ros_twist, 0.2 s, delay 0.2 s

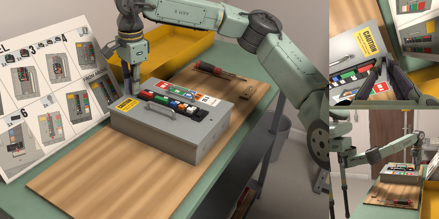R 760 -6 106, 0 0 -100, 91 -42 0, 9. Base. Camera 300 608 548, 42 -71 -56, -86 -50 0

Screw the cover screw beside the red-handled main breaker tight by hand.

twist: {linear: {x: 0.010, y: -0.011, z: 0.000}, angular: {x: 0.01, y: 0.00, z: -2.17}}
gripper: {position: 0.009}
cmd_vel: {linear: {x: 0.000, y: 0.000}, angular: {z: 0.00}}
